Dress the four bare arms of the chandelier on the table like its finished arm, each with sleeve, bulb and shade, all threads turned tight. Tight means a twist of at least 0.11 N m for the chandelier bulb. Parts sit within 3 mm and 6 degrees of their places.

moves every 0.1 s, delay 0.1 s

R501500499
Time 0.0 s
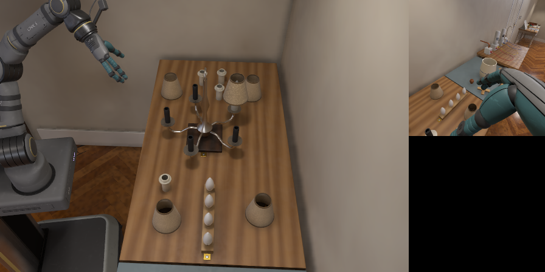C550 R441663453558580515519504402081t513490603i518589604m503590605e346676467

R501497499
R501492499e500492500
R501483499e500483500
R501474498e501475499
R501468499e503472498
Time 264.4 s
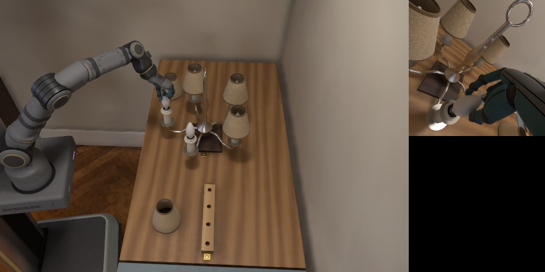C550 R463734498498600502593502463007t501525604i526551605m506537559e389679444

hold
Rt510507499i493491497
Rt511508498i493491496
Rt512509497i493490496
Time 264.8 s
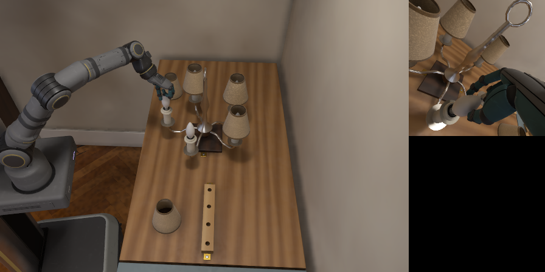C550 R463734498498600502593502463008t503524604i524552605m506537559e388679444

Rt511510497i494490496
Rt511512496i495489496
Ri496488496
Rt508513496
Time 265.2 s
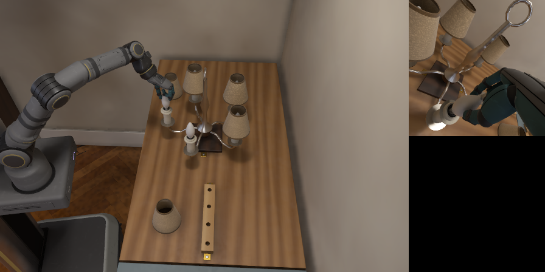C550 R464734498498600502593502463013t510520604i517554605m506537559e388679444

Rt504499500i498502500
Rt502496500i498505500
Rt500496500i499505500
Rt495497500i504503500
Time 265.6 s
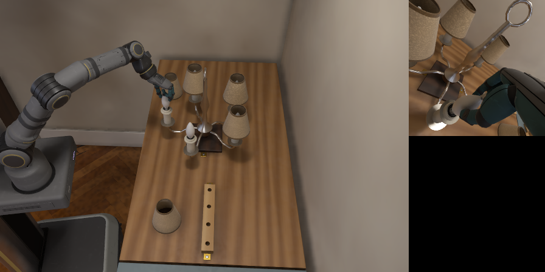C550 R463734498498600502593502463017t515518604i512558605m506537559e388679444

Rt489500500i511500500
Rt485504500i515496500
Rt487507500i512494500
Rt495509500i505492499
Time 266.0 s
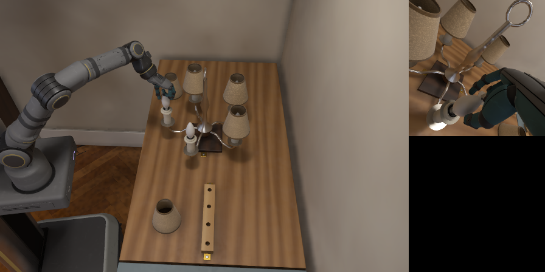C550 R463734498498600502593502463018t503517605i524558606m506537559e388679444

Rt503512499i497489498
Rt508513498i493487496
Rt510509499i494490497
hold
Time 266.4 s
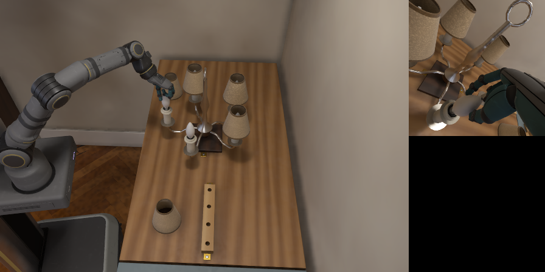C550 R463734498498600502593502463006t501525604i526551605m506537559e389679444

Rt510507499i494491497
Rt510508498i493491497
Rt511508497i493491496
Rt511510497i493490496
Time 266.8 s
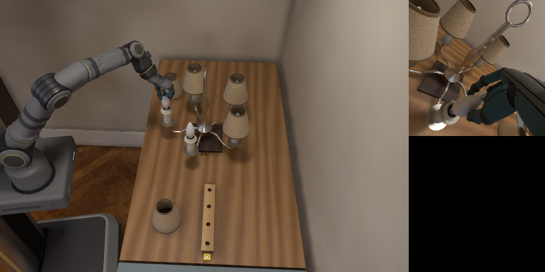C550 R464734498498600502593502463010t505523605i522553605m506537559e388679444

Rt511511497
Rt510512496i495489496
Rt509513496
R500500500t504500499i497501500
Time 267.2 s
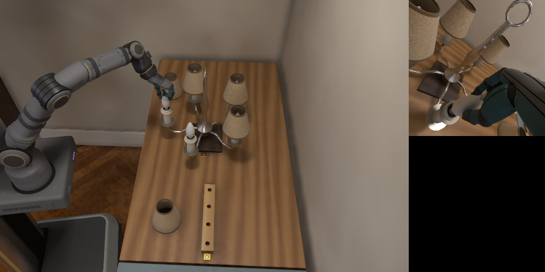C550 R463734498498600502593502463014t512520604i514554605m506537559e388679444

Rt503497500i499504500
Rt501496500i499505500
Rt498497500i502504500
Rt491499500i508501500
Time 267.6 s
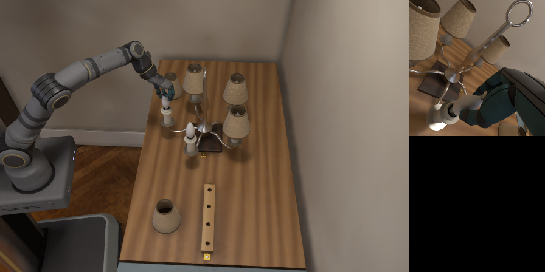C550 R463734498498600502593502463019t515517604i512558605m506537559e388679444

Rt486503500i514497500
Rt485505500i514494500
Rt491507500i508493500
Rt500510500i500490499
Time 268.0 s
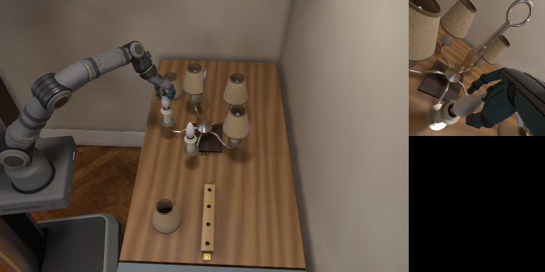C550 R463734498498600502593502463017t503518604i525557605m506537559e389679444

Rt507513499i494487497
Rt509513498i493488496
R500500499t510508499i494491497
Ri494491497
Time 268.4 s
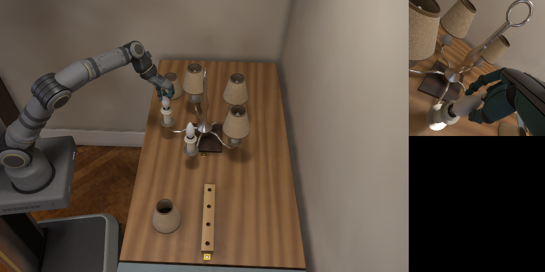C550 R463734498498600502593502463006t502525604i526551605m506537559e389679444

Rt511508498i494491496
Rt511509497i493491496
Rt511509497i493491496
Rt511510497i493490496
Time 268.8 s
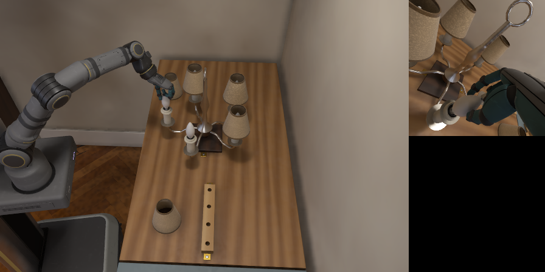C550 R463734498498600502593502463011t506522604i521553605m506537559e389679444

Rt510512497i495489496
Rt509513496
Ri499488497
Rt503498499i498503500
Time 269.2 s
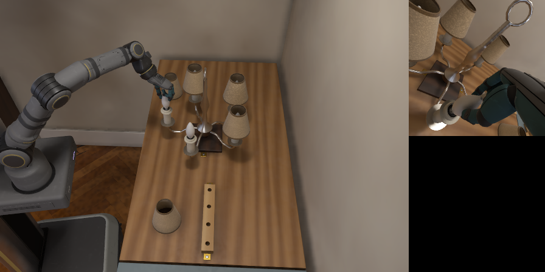C550 R463735498498600502593502463014t514520604i514555605m506537559e388679444

Rt502496500i499505500
Rt499496500
Rt494497500i506503500
Rt488501500i512499500
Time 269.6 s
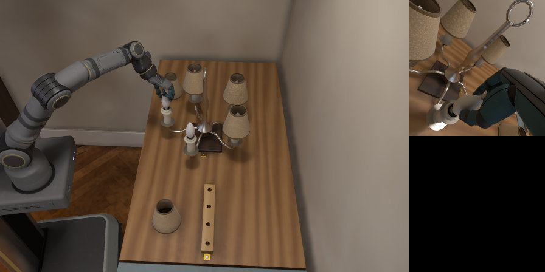C550 R463735498498600502593502463019t515517604i513559605m506537559e388679444

Rt485505500i515495500
Rt489507500i511493500
Rt497509500i503491499
Rt505512499i496488498
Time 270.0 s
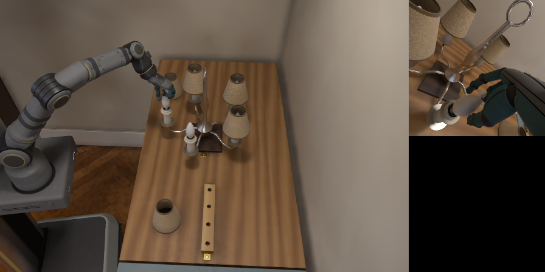C550 R463735498498600502593502463013t500521604i528554605m506537559e389679444

Rt508513498i492487496
Rt509508499i493490497
Rt509508499
Rt510508499i494491497
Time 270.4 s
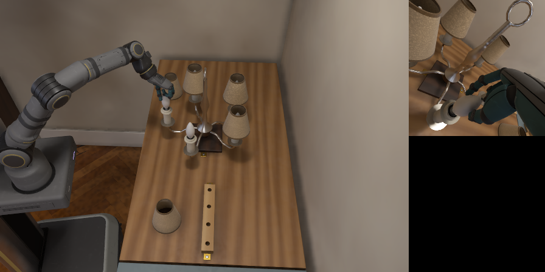C550 R463734498498600502593502463007t502525604i525551605m506537559e389679444

Rt511509498i494491496
Rt511509497i493491496
Rt511510497i493490496
Rt511511496i494489496
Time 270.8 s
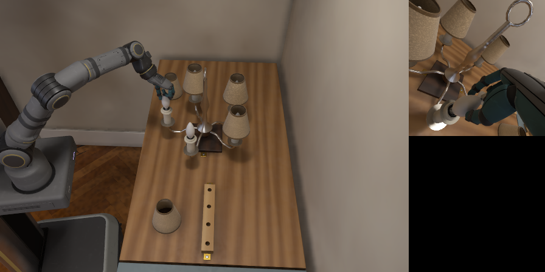C550 R463734498498600502593502463012t507521605i520554605m506537559e389679444

Ri496488496
Rt507513496
R500500500t503500500i498501500
Rt501497500i498505500
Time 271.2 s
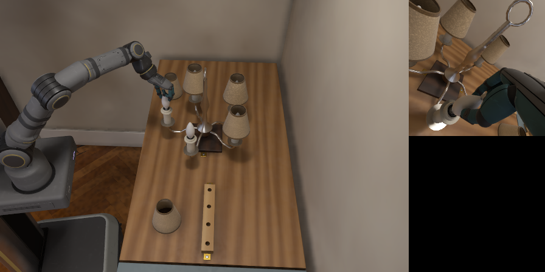C550 R464735498498600502593502463014t515520604i513554605m506537559e389679444

Rt501496500i499505500
Rt496497500i503503500
Rt490499500i510500500
Rt485503500i514497500
